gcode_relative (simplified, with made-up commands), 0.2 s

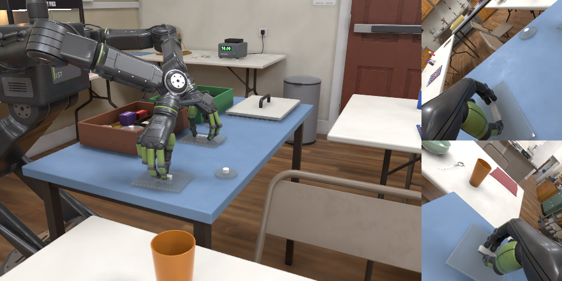R 563 -337 26, 0 -1 -100, -9 -100 1, 11, tips 15 31 125, 24 57 126, 6 57 125, -10 40 66, -22 39 59. L 581 -27 23, 1 0 -100, -98 20 -1, 41, tips 15 -18 124, 24 -73 126, 6 -74 125, -10 -40 66, -22 -39 59. Base. Camera 888 -1142 417, -23 91 -34, 97 24 -1

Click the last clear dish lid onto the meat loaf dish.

T1 G91 G1 X0.0 Y-0.1 Z0.9 A0.0 B0.0 C0.0 S0.0
T1 M100 (thumb) 1.4 13.2 -4.7
T1 M100 (index) -0.8 -6.0 -2.2
T1 M100 (middle) -0.9 -5.9 -2.4
T1 M100 (ring) 0.0 0.0 -1.5
T1 M100 (little) 0.8 0.1 -3.0
T2 G91 G1 X0.0 Y0.3 Z1.0 A0.0 B0.0 C0.0 S23.6
T2 M100 (thumb) 1.0 -10.6 -3.1
T2 M100 (index) -1.0 5.1 -1.5
T2 M100 (middle) 0.0 4.6 -1.3
T2 M100 (ring) 0.0 0.0 -1.0
T2 M100 (little) 0.4 0.0 -1.4
